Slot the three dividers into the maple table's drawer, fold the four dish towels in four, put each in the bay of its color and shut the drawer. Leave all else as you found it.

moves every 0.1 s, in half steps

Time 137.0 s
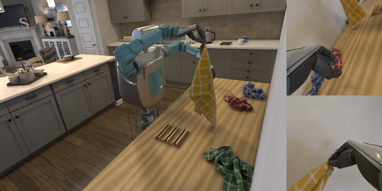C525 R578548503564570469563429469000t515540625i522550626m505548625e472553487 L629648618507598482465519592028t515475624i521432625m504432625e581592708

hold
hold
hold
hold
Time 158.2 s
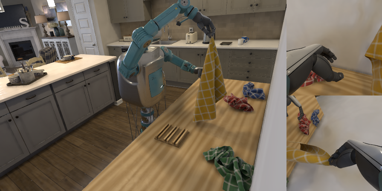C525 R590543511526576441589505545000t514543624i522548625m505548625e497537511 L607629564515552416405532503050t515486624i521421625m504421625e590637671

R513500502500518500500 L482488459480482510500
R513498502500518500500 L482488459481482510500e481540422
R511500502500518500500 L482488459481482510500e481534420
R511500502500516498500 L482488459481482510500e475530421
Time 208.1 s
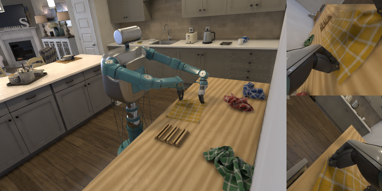C525 R564686608499600498546503589000t514539626i521549625m504548626e494620555 L605686583514599495546498589000t515458625i521448626m504449625e563621653

Rt501508498i499496499m500497499 Lt500494500i500506499m500505500
Rt502514495i499492497m500495498 Lt501492497i499506498m500502499
Rt502511495i499493497m500498498 Lt501493497i499504498m500500498
R500500500t501498499i500505501m500508501 L500504502t500506500i500492502m500492501
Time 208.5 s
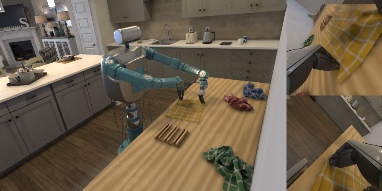C525 R564686608499600498546503589000t514542625i521549625m504546625e494620555 L605686583514599495546498589000t514458625i521451625m504451625e563621653

R500496500t501483500i501522502m499524501 L500500502500500502500t502514500i501481502m499479501
R502492500498500500500t501478500i501525501m500528500 L502498502501500504500t502518500i501474500m500476501
R502488500496500503500t501480500i500520500m500522500 L500496500501500506500t501519499i500474498
R500488500496500503500t500489499i499512498m501510499 L500494498501500506500i500479497m501491499
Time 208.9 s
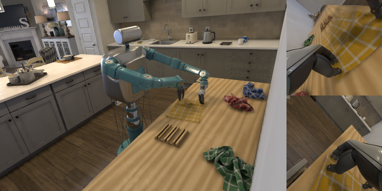C525 R564685608498600496546504589035t515522625i522570626m504573626e495619555 L605685584512599496546499589032t516475625i521429625m504428626e562620652

R500488500 L502490500499500506500i500491499
R500486500498500500500 L500490500499500506500i500500501
R502486502496500501500i500501500 L500492502501500506500i500504502
R502490502 L503492506i500504501
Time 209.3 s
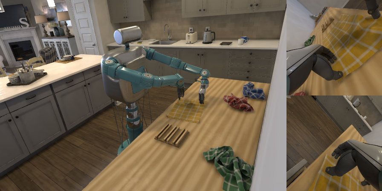C525 R564682608497600494546507589043t515518624i521576625m504576625e496617555 L605684584507600496546501589043t515482624i521422625m504425625e562618648

R503494504 L501494508
R503496504 L502498512
R503496506 L502498512
R505496503 L502498512
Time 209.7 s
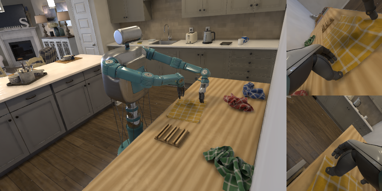C525 R565681608497600494546507589043t515518624i521576625m504576625e496616556 L605683586507600496546500589043t515482624i521424626m504424625e563618651

R504496501 L502498510
R502498502 L501498508
L501498504
hold
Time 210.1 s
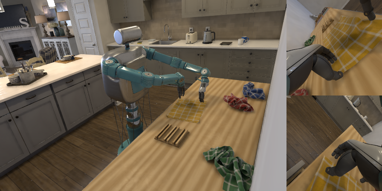C525 R565680609497600494546507589043t515518624i521576625m504576625e497616557 L605682588507600496546501589043t515482624i521424626m504424625e564619653

R500500500
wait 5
R498500500
hold
hold
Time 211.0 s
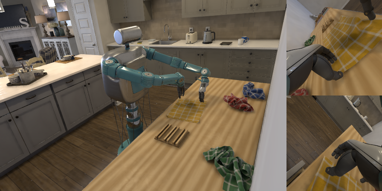C525 R565680609497600494546507589043t515518624i521576625m504576625e496616556 L606682588507600496546501589043t515482624i521424626m504424625e564618653

hold
R500502500 L500502500
R500506500 L500504500
R500510500 L500508500
R500514500 L500510500
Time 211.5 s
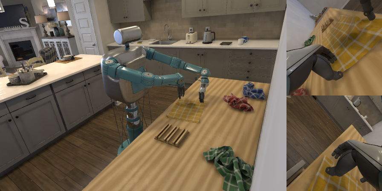C525 R565682609497600494546507589043t515518624i521576625m504576625e496616557 L606683588507600496546501589043t515482624i521424626m504424625e563619653

R500516500 L500510500
R500516500 L500510500
R500510500 L500508500
R500506502
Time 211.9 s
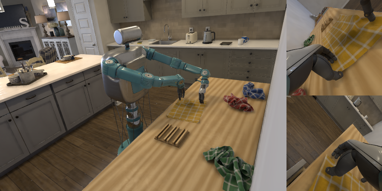C525 R565684609497600494546507589043t515518624i521576625m504576625e496618558 L606685588507600496546501589043t515482624i521424626m504424625e563619651

hold
R500502500
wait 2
L500502500
R500502500 L500504500
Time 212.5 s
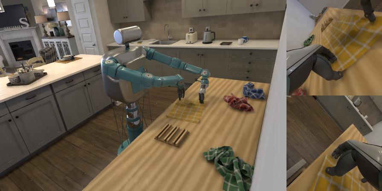C525 R565685609497600494546507589043t515518624i521576625m504576625e496618558 L606685588507600496546500589043t515482624i521424626m504424625e563619651

R500506500 L500506500
R500508500 L500506500
R500506500 L500506500
R500506500 L500506500
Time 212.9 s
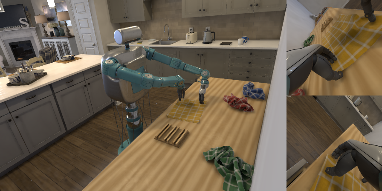C525 R565686609497600494546507589043t515518624i521576625m504576625e496619559 L605686588507600495546501589043t515482624i521424625m504424625e562619650

R500506500
R500508498 L502508502
hold
hold
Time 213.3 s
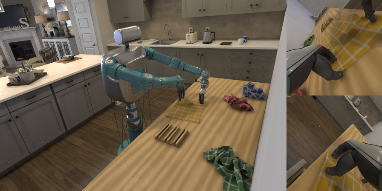C525 R565686609497600494546506589043t515518624i521575625m504576625e496619559 L606686587507600495546501589042t515482624i521425625m504425625e562619648

R500508498498500502500
L500506502i500499500
hold
R500506498
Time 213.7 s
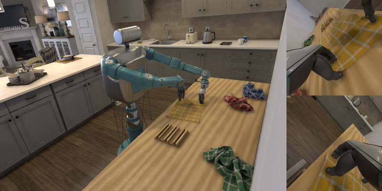C525 R565686609497600495546506588042t515518624i521575625m504576625e496619559 L605686588507600495546501589042t515482624i521425625m504425625e562619649

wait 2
R499506496i501500500m500499500 L500508500i500501500m500501500
R499506494t500505500i500498500 L500508498t500493499i500503500m500502499
R497506493t501511499i500494499m500497499 L500506498t501486498i500507499m500504499
R497506493t501516497i500489498m500495499 L500506498t501482496i500510498m500506498
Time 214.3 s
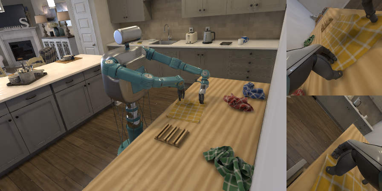C525 R565686609497600494546506588037t515522624i521575625m504574625e496619559 L605686587507600495546501589034t516476624i521427625m504427625e562619648

Rt501515497i500488498m500494499 L500506498t501486497i500510498m500506499
R499504496t500507499i500493500 Lt500493499
Rt499498501i500500501 Lt499501501i500501501m500502501
Rt499495502m500498501 Lt499505502m500501501
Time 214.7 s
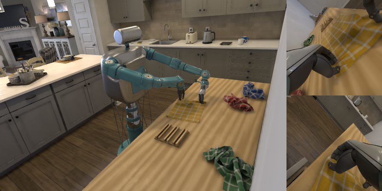C525 R565687608497600494546507588017t516535622i521564624m504569624e496620558 L605686586507600495546501589015t516464621i521436623m504432624e561619648

Rt499495502 Lm500501501
Lt500504501i500499501
R500504500t500498501i500501501 Lt500503501m500501500
Rm500499501 Lt500503501i500498501
Rt500499500
R500504498t500499500
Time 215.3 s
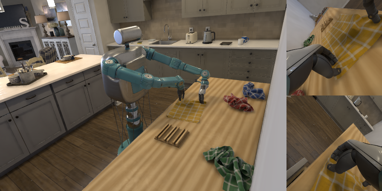C525 R565686608497600494546507588022t515529624i521564625m504567625e496619559 L605686587507600495546501589020t515470624i521436624m504434625e562619648

R497506496t500498500i500503501 L500508500t500503501i500497501m500500501
R497506494t500498500m500501500 L500508498t500504501m500499501
R497506493t500498500 L499506496
Ri500503500 Lt500504500i500496501m500498500
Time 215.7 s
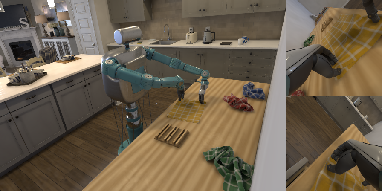C525 R564686607497600494546507588026t515526624i521567625m504568625e495620558 L605686586507600496546501589022t516472624i521436624m504433625e561619647

R499508496 L500508498i500495501
Lt499504500
Li500494502
Ri501502501 Lt499503501i500493502m499499500
L502502500t499503501i501492502
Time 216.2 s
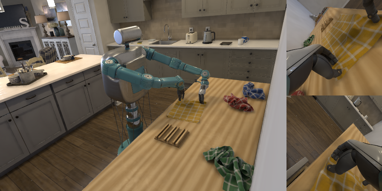C525 R564686607497600494546507588026t515526624i521567625m504568625e495620557 L605686586507600495546501589026t515475624i521435625m504432625e561618647

hold
Lt499500500i501493501
Lt500498500m501500500
L500500500500500500500
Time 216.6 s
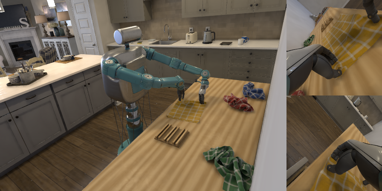C525 R564686607497600494546507588026t515526624i522567625m504568625e495620557 L605686586507600495546501589029t515475625i522430626m504432625e561618647

hold
Ri500503501 L502502500i500498500
Li499500500
Li499501500
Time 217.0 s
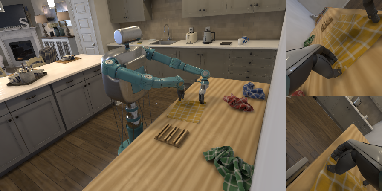C525 R564686607497600494546507588026t515526624i521567625m504568625e495620557 L605686586507600495546501589029t515474625i521428626m504432625e561618646

Lt500503500i499499500m500498500
Ri500503501 L500504500t500508500i500493500m500493500
L498508502500500502500i500492500
Ri499503501 L498506502499500504500i500492500
L498502500497502505500e488482459
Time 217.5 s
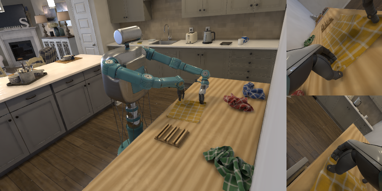C525 R564686607497600494546507589026t515526624i521567625m504568625e495620557 L605686586505600495546502589042t515481625i521424626m504425625e561617645

L498500500e490484467
Ri500504501 L498500500498500502500i501499500
L498500502498500502500t501500500i500503500
L500498502498500502500i500504500
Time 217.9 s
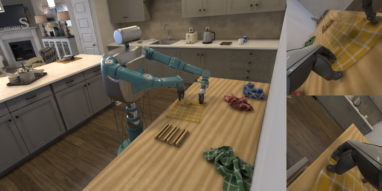C525 R564686607497600494546507589026t515526624i521567625m504568625e495619557 L604686586504600493547505588044t515482625i521421626m504425625e559616641

L500498500498500502500
hold
Ri501504501
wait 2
L503500504
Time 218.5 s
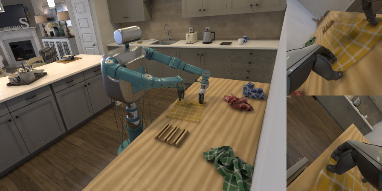C525 R564686607497600494546506589026t515526624i521567626m504568625e495619557 L604686586503600492546506588043t515482625i521424626m504425625e560616641

L503498507498500502500e507506515
hold
Ri500504501 L501500504
Ri500505501
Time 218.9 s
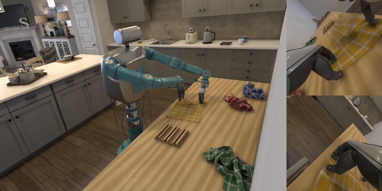C525 R564686607497600494546506589026t515526624i521567626m504568625e495620557 L605685587501600492546507588043t515482625i521424626m504425625e561616643

L500500500
hold
hold
hold
L500504500
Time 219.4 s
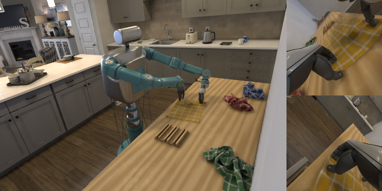C525 R564686607497600494546506589026t515526624i521567626m504568625e495620557 L604685587501600492547507588043t515482625i521424626m504425625e561617644

L500506500
L498506500
hold
hold
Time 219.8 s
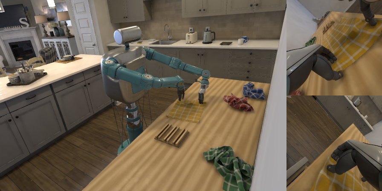C525 R564686607497600494546507589026t515526624i521568626m504568625e495620557 L604686587502600492547507588043t515482625i521424626m504425625e561617645

Lt500497500i500503500m500502500
Ri499505500 L500502498t500495500i500506500m500505500
L499502496i500506500
L497502494t500495500i500506500m500505500
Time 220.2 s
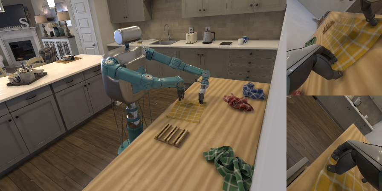C525 R564686607497600494546507589027t515526624i521568625m504568625e495620557 L604686587502600492546506588034t515479625i521430626m504429625e561618645

Ri500505501 L497502493t500495500m500504500
Rt500502500i500502501 Lt500498499i500502499m499500500
Rt501506499i500498500m500498500 Lt501492499i500505499m500502500
Rt501506499i500497500 Lt501488497i500509498m500504499
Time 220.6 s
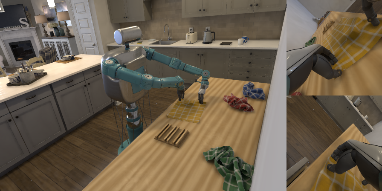C525 R564686607497600494546507589023t515529624i521567625m504567625e495620557 L604686586502600492546507588025t515473624i521435625m504432625e561618645

Lt501487497i500509498
Rt500501500i500499500 Lt500492498m500503499e496494489
Rt500499500 Lt500499500i500501500
Rt499498501 Lt500503501i500498501
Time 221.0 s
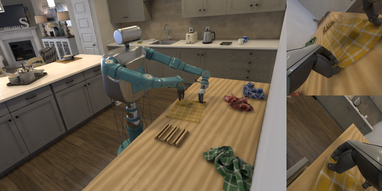C525 R564686607497600494546506589020t516531623i521567625m504566625e495620558 L603686586502600491546507588011t516465622i521441624m504436624e560617643

Ri500500501 Lt500504502m500500501
Rt500498500 Lt500504501i500498501
Rt500499500
Rm500499500 Lm500501500
Lt500501501
R499508494t500504499i500497499m500498500 L500502498498500498500t500497500i500503500m500502500
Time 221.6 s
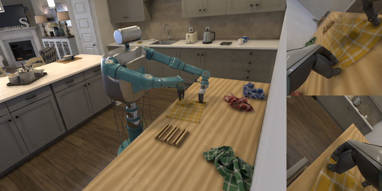C525 R564686607497600494546506589022t515529624i521566625m504566625e495620557 L603686586502600492546507588017t516469623i521439625m504436625e560617643

R497506493t501510498i500494498m500496499 L499504496t501490498i500507498m500503499
R497506493t501516496i500490497m500495498 L498506498497500496500t501485495i500510497m500505498
R497504493t501513496 L497506494497500494500t501487496i500509497m500505498
Rt501509497i500494498m500496499 L497504496497500494500
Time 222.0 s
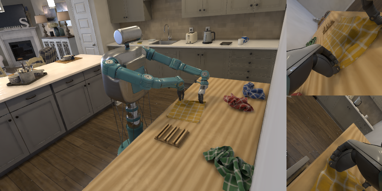C525 R564687606497600494546507588003t516542621i521559623m504561623e495620556 L603686585504599490547507588005t515463622i521443624m504441623e561621650

R499502496 L497504496497500496500t502490497m500502500
R499502494i500497500 L495504497499500496500i499507498m500502500
R497502494t500503500i500497500m500498500 L497504496499500494500t502491497
R498504498t500503499i500496499m500498500 Li499507498m500502500
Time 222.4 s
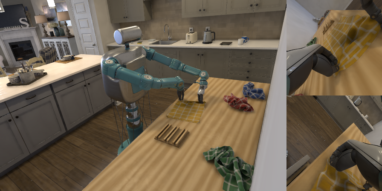C525 R563687605497600494546507588000t516545620i521556623m504559623e495620555 L603686584508599488547507588000t515460622i521446624m504443623e562623654

Rt500504499i500496499m500497500 L500506500498500498500t502491497m500502500
R500504498i500496499 Li499507498
R500504498m500498500
R500506498t501505499i499495499m500498500 Lt502490497i499508497m500502499
hold
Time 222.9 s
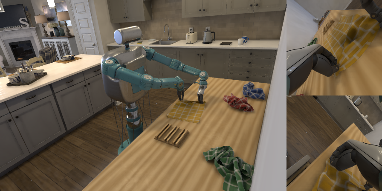C525 R563687605497600494546507588000t515546620i521555623m504556624e494620555 L602686584509599487547508588000t514460622i520446624m504444624e562623655

Rm500498499 Li500508497m500503499
Rt502506498i500495498m500497499
hold
L500506502i499509497
R500502498 L500504502
R499498496 L500500500t503489496
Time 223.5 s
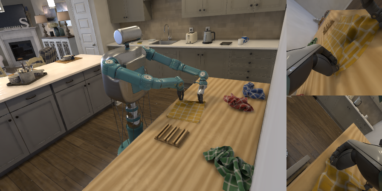C525 R563687605497600494546507588000t515547621i521554623m504554623e494620555 L602686584509599487547508588000t514460622i521446624m504445624e562624656

R499492496i499494499 L500496498500500498500
R499486496i499494498 L500490498499500496500t503489496m500503499
R499484496i499493498 L498486498499500496500
R500484498t502507498i500493497m500498500 L498484498497500496500
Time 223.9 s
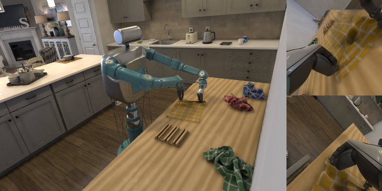C525 R563685604496600494546507588000t515547621i521555624m504554623e494619553 L602684583511599487547507588000t514460622i521446624m504445624e563624658

R498484498t500493503i501501501m500501502 L497486496497500496500t503488496
Rt500495503i500499501m500499502 L500492498
Rt500497503i500498501m500497501 Li500509496
Ri500496500m500496500
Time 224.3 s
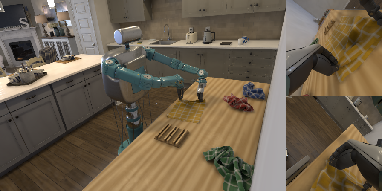C525 R562683604497600494546507588000t515542624i521555625m504553625e494618552 L602682583512598486547507588000t514460623i521446625m504445624e563624661

R500500500t500504500i500495500m500495500 Lm501503499
Rt500505500i500495500m500495500
Rt500503500i500498500m500503500
R500498498t501493499i500504499m500506499 L501502504
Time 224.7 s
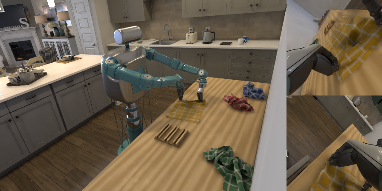C525 R562683604496600494546507589000t514542626i522552626m504550626e494618552 L602682583512598486547507588000t515459623i522446624m505445624e563624660

R497494496t500485500i500508499m500511500 L503502507
R493488493t501484499i500517499m500513500 L507504513
R490484492t500481499i500522500m500515499 L510508520
R490482490t500482499i500519500m500516499 L513510524
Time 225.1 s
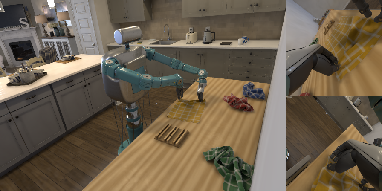C525 R561680603497600494546507589025t515526625i521568625m504564625e493617549 L603683586512598486547507588000t515459623i522446624m505445624e563624662

R490480490t500481500i500519500m500517501 L513510524
R490484492t500481500i500518500m500521501 L510508519
R493490493t500485500i500515500m500519501 L507504513
R498494498 L503502507
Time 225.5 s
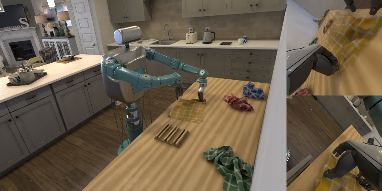C525 R559677601497600494546507588071t515503625i522591626m504588626e492615545 L605685590512598486547507588000t515459623i522446624m505445624e564624663

hold
R500500500m500502499
hold
hold
R500500498 Lt501497499i499501500m500496501
